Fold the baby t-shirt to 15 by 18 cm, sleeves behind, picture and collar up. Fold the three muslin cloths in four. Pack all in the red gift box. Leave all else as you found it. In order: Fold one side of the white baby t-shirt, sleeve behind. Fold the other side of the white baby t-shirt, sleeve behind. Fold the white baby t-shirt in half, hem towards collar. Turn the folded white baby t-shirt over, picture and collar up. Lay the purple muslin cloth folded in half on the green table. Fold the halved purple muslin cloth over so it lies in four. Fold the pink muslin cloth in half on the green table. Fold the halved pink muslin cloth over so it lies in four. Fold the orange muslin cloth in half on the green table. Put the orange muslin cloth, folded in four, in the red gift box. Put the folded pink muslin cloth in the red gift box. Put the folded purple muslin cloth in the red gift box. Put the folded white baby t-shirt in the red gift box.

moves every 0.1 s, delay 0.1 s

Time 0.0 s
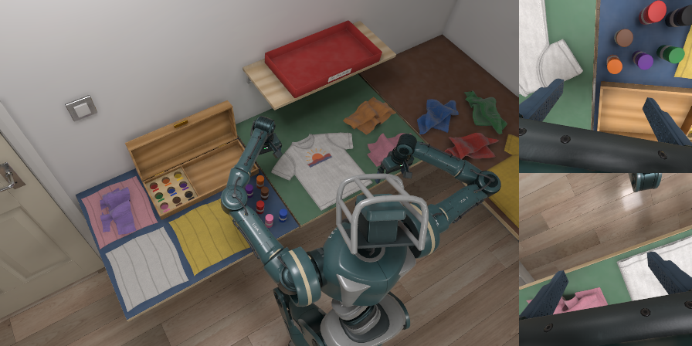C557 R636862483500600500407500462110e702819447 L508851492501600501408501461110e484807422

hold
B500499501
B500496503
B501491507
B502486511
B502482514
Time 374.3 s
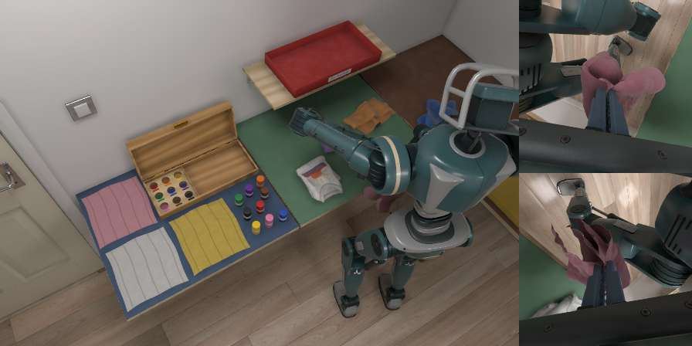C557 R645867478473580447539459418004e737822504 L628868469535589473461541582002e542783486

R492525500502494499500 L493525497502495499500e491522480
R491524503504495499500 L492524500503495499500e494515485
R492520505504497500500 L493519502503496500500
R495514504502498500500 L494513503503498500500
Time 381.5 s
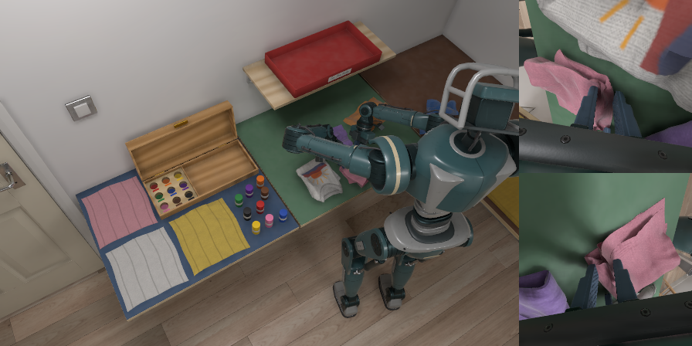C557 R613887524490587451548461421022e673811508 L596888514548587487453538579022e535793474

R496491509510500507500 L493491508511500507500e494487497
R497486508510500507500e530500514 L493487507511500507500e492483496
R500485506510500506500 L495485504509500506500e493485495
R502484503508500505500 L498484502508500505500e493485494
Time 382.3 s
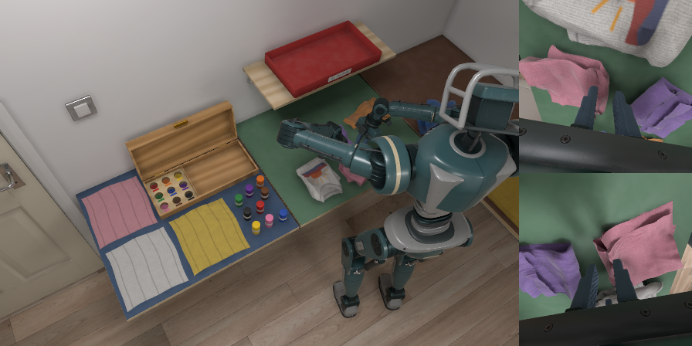C557 R613876529476594477551492415022e696812517 L593877517532594511449508586022e530781471

R506488504504500501500 L499488500502500503500
R505492503502500500500 L499491500500500502500
R503496502
L501499500
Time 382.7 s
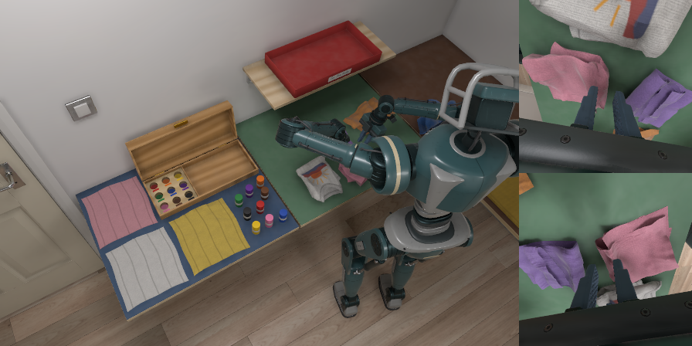C557 R616872531475595481551497414022e702810519 L592872517528595513448504586022e529778470

hold
hold
R506497503500503500522 L503497502500497501522
R512494506500506501500 L506493504500493502500
R519491510501509501500 L509490507500489503500
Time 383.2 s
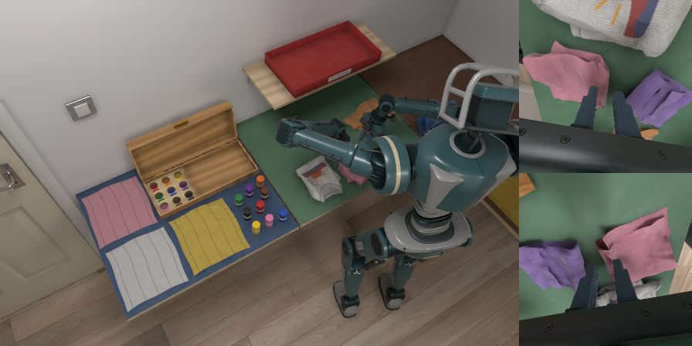C557 R617871531475595482550496413025e703810519 L593871517528595513447504585027e529778470

R523490511501512501500 L510488509500485503500
R524489512500513501500 L511488510499484503500
R524490512500513502500 L512489511499484502500
R524491511501513502500 L513491512499484502500
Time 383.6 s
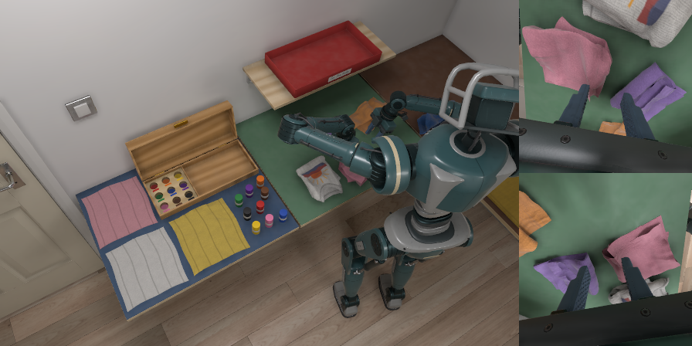C557 R626867536471595487535498406044e714809520 L597867520521596517431502573044e531778474

R523492510501513501500 L513492511499484502500e511498517
R522493510500513501500 L512495511500484502500
R522494510500513502500 L512497513500484501500
R521495509500513502500e524496496 L512499513500484501500
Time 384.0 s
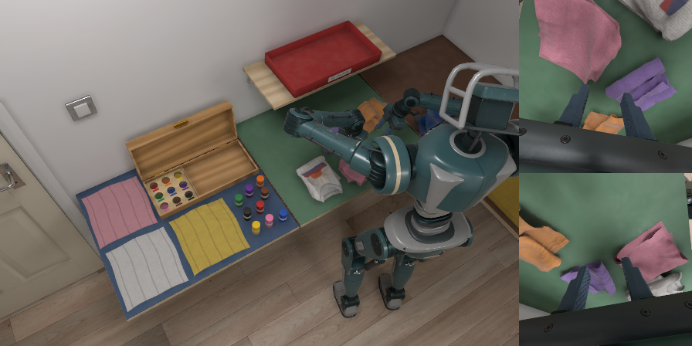C557 R636863540467594494516500401044e726809518 L603863525513597521416500554044e536778481

R521495508500513501500 L512500513500484501500
R521495508500513501500 L513501513500484500500
R521496507500513501500 L513501514499484500500
R520496507500513502500 L513500515499485500500
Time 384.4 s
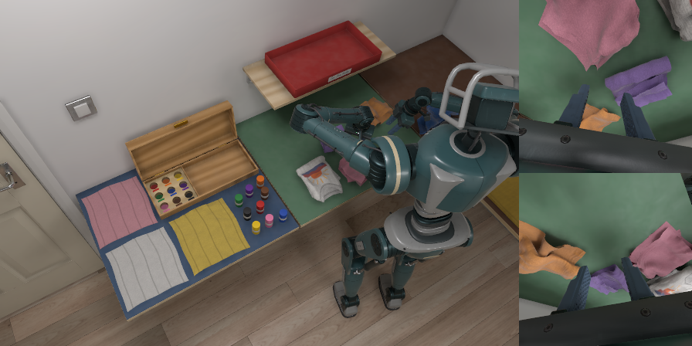C557 R645861544464593502497500400044e736807516 L608863531507597523406500533044e542780487

R520496507500513502500 L512501515500485500500
R520497506500512502500 L512501515500484500500e519504515
R520498505500512502500 L513501516500484500500e520503515
R520498505500512502500 L513501517500484500500e520504514
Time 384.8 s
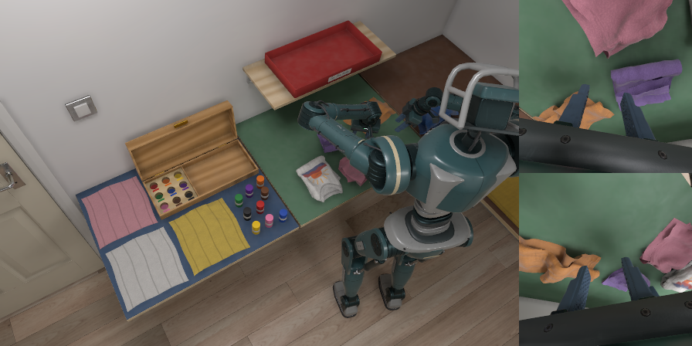C557 R654860547463592509477500403044e744807512 L614864537502597523400500510044e550783494

R520498505500512502500 L513502517500484500500
R520499506500511501500 L513503518500484500500
R520500506501511501500 L514503519500484500500
R521500505501511502500 L514505520501483501500
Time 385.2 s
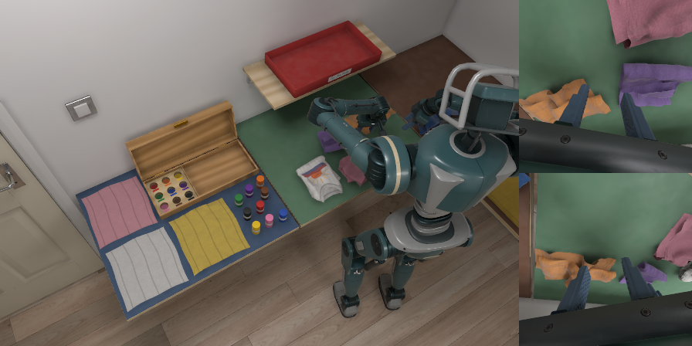C557 R663859549463591516461500408044e752806508 L619864544497597522401500486044e559785499

R522500505501511502500 L515508522501483501500
R522500505501511502500 L515511523501483500500
R522500504501510502500 L515513523501483500500
R521500504501509502500 L513516522501484500500
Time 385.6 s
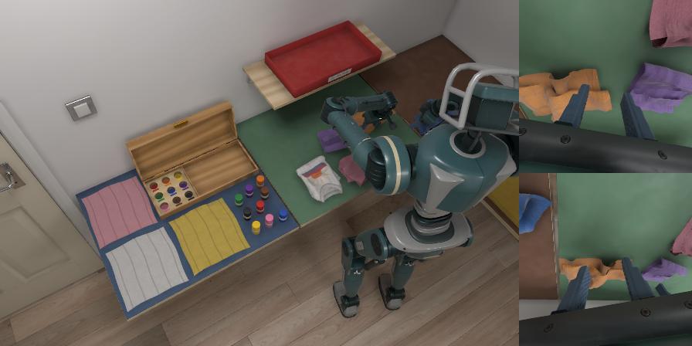C557 R672859551464590524446500416044e759804502 L626868554491597521408500461044e572790504

R520500504501509502500 L511518521502486500500
R519500504502508502500 L507523517501488500500e530513502
R517500504502507503500 L505527514501490500500e530514500
R513500503502505503500 L503526510501493500500
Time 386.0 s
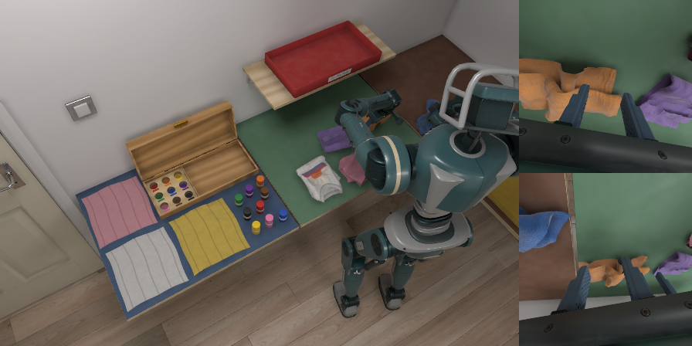C557 R681859553464588530435500424044e765802497 L631876562486597519418500442044e585796505

R509500502502504502500 L501521507501496500500
L500512504
L500504501
L500500500500500500500
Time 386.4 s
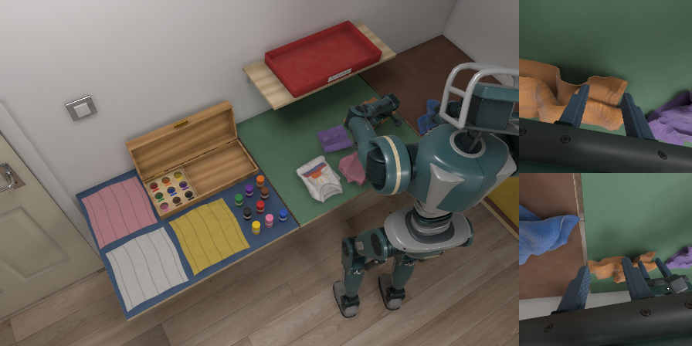C557 R685859553464586535431500428044e768800494 L631885565485597519423500436044e594801504

hold
hold
L500502500
L500504500
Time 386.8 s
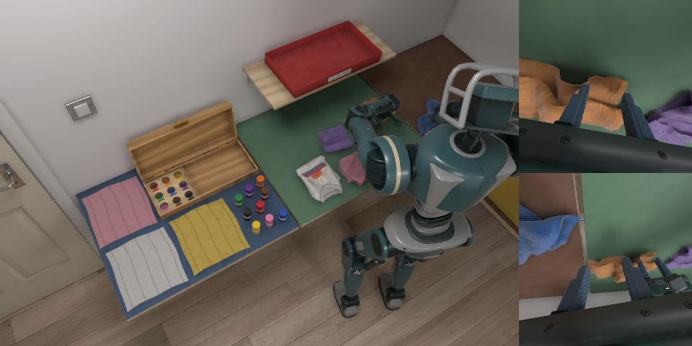C557 R685859553464586535431500428044e768800494 L631885565485597518423500436044e594801504

L500506500
L500506501
L500507501
L499507501
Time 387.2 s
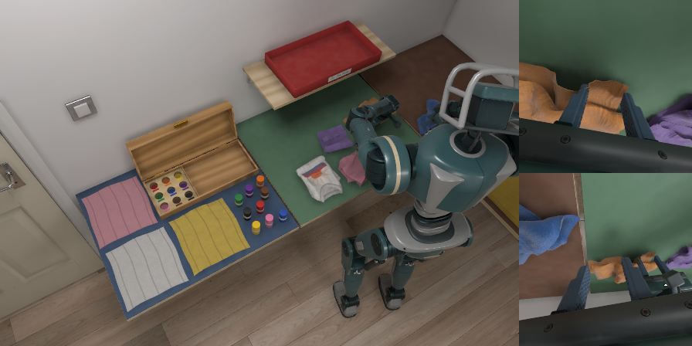C557 R685859553464586535431500428044e768800494 L631887565485597518423500436044e595802504

L500507501
L500507501
L500506500
L499504500
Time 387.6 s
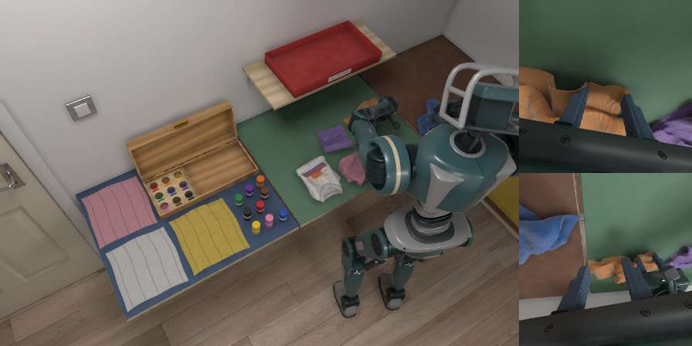C557 R685859553464586535431500428044e768800494 L631890566485597518423500436044e598804503

hold
hold
L500503500500500500490
L499503500500500500490
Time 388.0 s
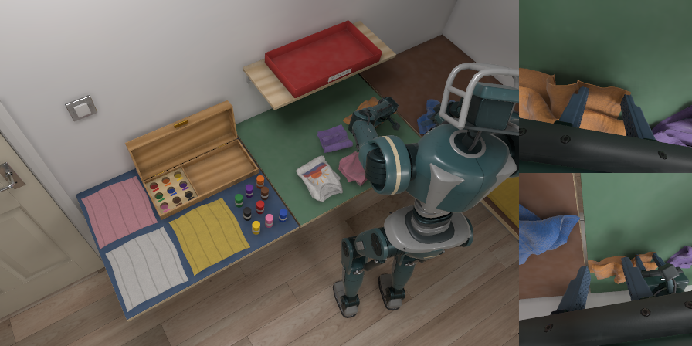C557 R685859553464586535431500428044e768800494 L631891566485597519423500436044e598804503

L499503500500500500490
L499503500500500500492
hold
hold
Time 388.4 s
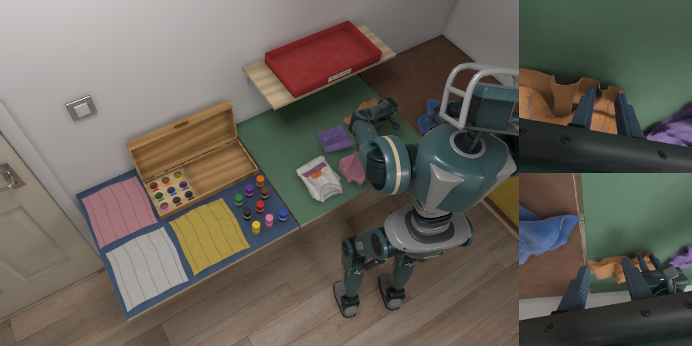C557 R685859553464586535431500428044e768800494 L631891566485597519423500436027e598804503

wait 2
L499503499499500500490
L499503499499500500490
L500503499500500500494
hold
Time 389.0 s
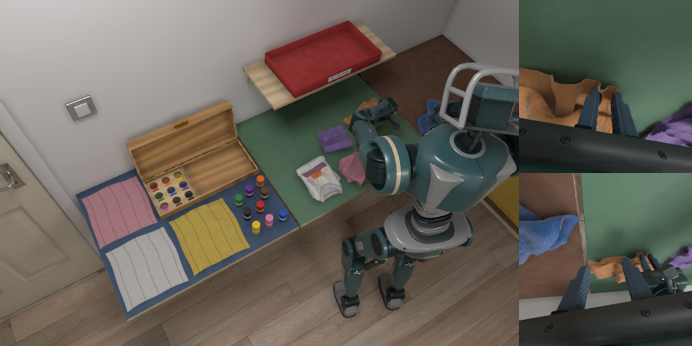C557 R685859553464586535431500428044e768800494 L631891566485597518423500436013e598804503

hold
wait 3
L499503500500499500494
L499503500500499500494
L499503499499500500494
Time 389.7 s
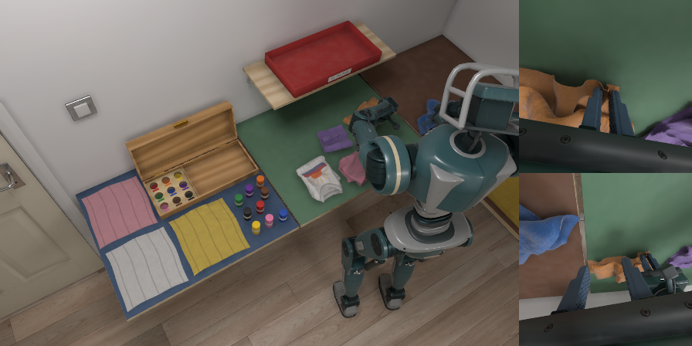C557 R685859553464586535431500428044e768800494 L631891566485597519423501436007e598804503

hold
hold
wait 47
L500498498
L500492496
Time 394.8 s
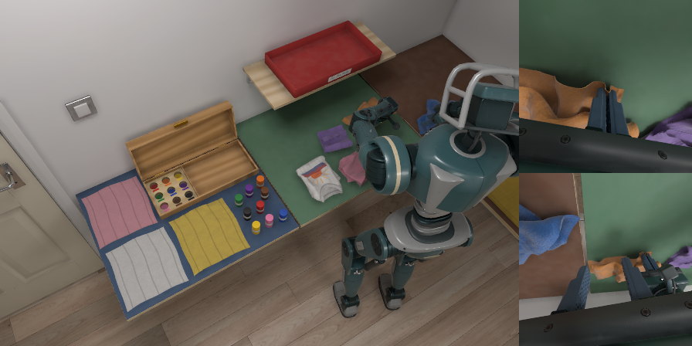C557 R685859553464586535431500428044e768800494 L631891566485597518423500436002e598804503

L501485494
L503481492
L504481490e486486505
L504481490
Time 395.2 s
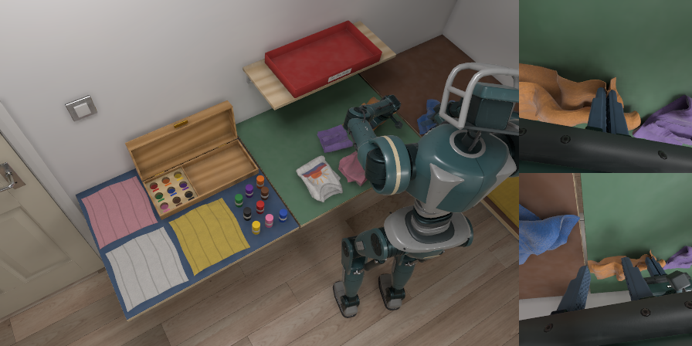C557 R685859553464586535431500428044e768800494 L632884563485597518423500436002e593802504

L504482488
L506483487499500499500
L506483487499501499500
L507484486498501499500
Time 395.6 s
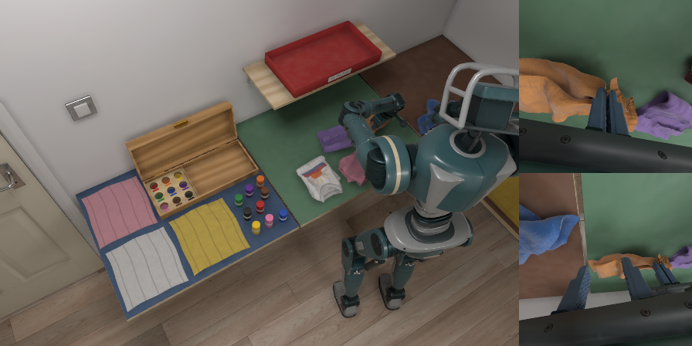C557 R685859553464586535431500428044e768800494 L635876558486597518423500436002e587796505

L507485485
L507486484498501499500
L506487484
L507487484499501499500
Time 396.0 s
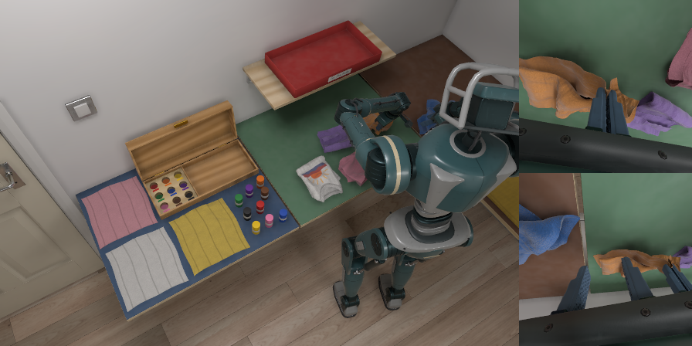C557 R685859553464586535431500428044e768800494 L637870551487598516422500438002e583794506

L507488483499502499500
L507488482e496492502
L508489481498502499500
L508491482498502499500
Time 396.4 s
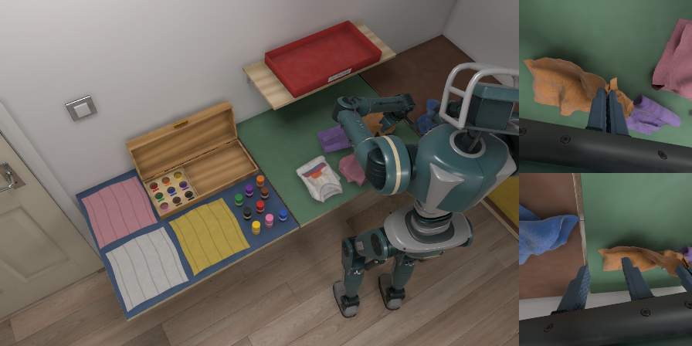C557 R685859553464586535431500428044e768800494 L640864544489598515420500439002e581791506

L506493485499502500500
L504495489
hold
hold
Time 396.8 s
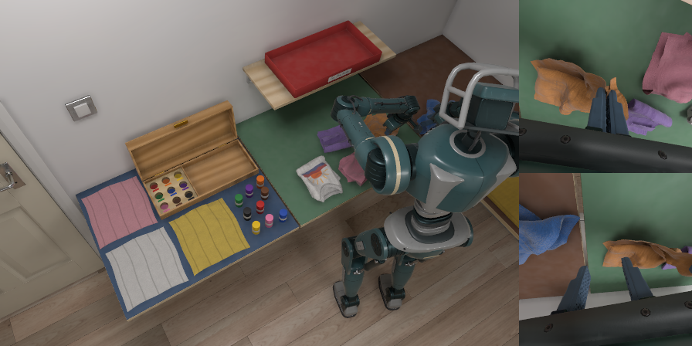C557 R685859553464586535431500428044e768800494 L642862538489598514419500441002e580790506

L500500500
hold
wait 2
R502498501501501501500 L502494501499500499500
R504496502503503503500 L503487502499499499500
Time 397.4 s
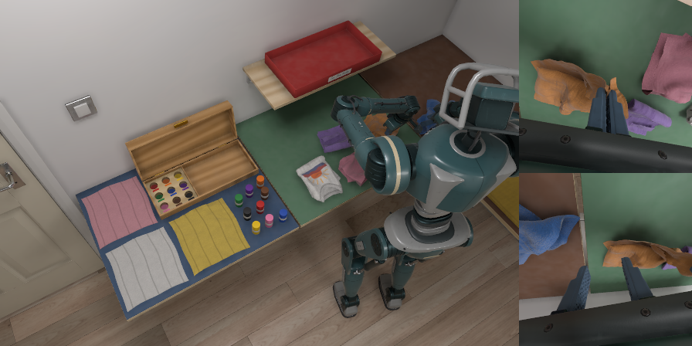C557 R685859553464586535431500428044e768800494 L642862538489598514419500441002e580790506

R505494503505505505500 L504480504499498499500
R505493503506505506500 L505475504499498499500
R505492503506505507500 L504472505499498499500
R503492502507505507500 L503473505499498500500e503484504
